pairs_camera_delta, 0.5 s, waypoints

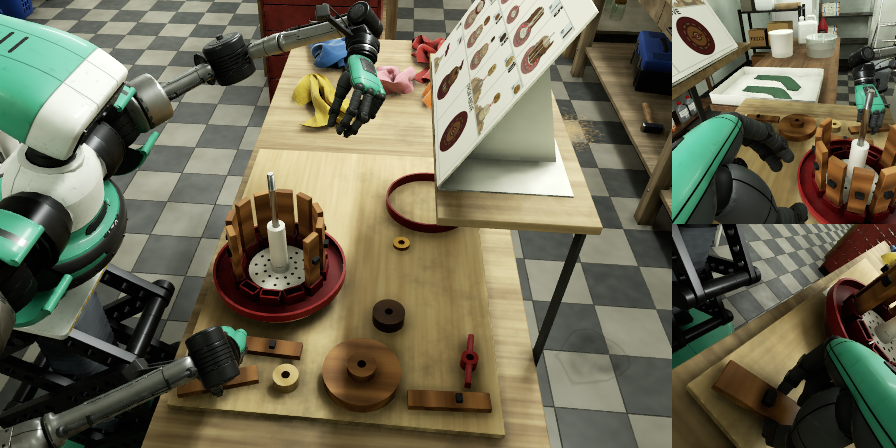R -193 251 927, 0 75 66, -21 -64 74, 15, tips 15 27 125, 15 69 126, 6 43 74, -10 40 66, -21 39 60. L 5 -188 1078, -44 87 23, -42 -42 80, 39, tips 15 -21 125, 23 -75 125, 6 -74 125, -10 -40 66, -22 -39 60. Base. Camera 826, -1 -75 -66

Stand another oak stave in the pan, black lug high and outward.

R: position x=+10 y=-31 z=-18 rotation rx=+0.0 ry=-0.3 rz=+0.4 grip=-15 thumb thumb_x=+2 thumb_y=+24 thumb_z=-8 index index_x=+3 index_y=-22 index_z=-8 middle middle_x=+0 middle_y=+0 middle_z=-6 ring ring_x=+0 ring_y=+0 ring_z=-5 little little_x=+1 little_y=+1 little_z=-4 | L: position x=+10 y=+20 z=-40 rotation rx=-8.2 ry=+4.5 rz=-1.6 grip=-9 thumb thumb_x=+1 thumb_y=-7 thumb_z=-1 index index_x=+0 index_y=+4 index_z=+0 middle middle_x=+0 middle_y=+5 middle_z=+0 ring ring_x=+0 ring_y=-1 ring_z=-1 little little_x=+0 little_y=+0 little_z=-1 | base forward=+0 left=+0 turn_left=+0.0
